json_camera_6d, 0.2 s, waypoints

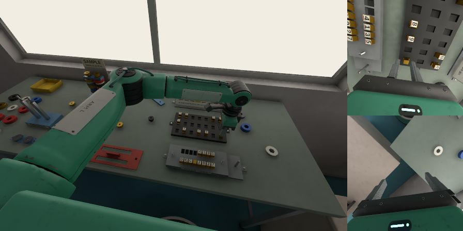R 601 90 376, 1 70 71, -70 -50 50, 110. L 223 69 625, 0 70 72, 18 -70 69, 30. Base. Camera 566, 0 -70 -72
{"right": {"position": [0.601, 0.090, 0.376], "rotation": [-0.711, 0.506, -0.488, -0.703, -0.504, 0.501], "gripper": 0.110}, "left": {"position": [0.223, 0.069, 0.625], "rotation": [-0.984, -0.130, 0.124, 0.179, -0.705, 0.686], "gripper": 0.030}, "base": [0.000, 0.000, 0.000]}

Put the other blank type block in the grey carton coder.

{"right": {"position": [0.601, 0.090, 0.376], "rotation": [-0.711, 0.506, -0.488, -0.703, -0.504, 0.501], "gripper": 0.110}, "left": {"position": [0.226, 0.082, 0.644], "rotation": [-0.984, -0.127, 0.127, 0.180, -0.709, 0.682], "gripper": 0.030}, "base": [0.000, 0.000, 0.000]}
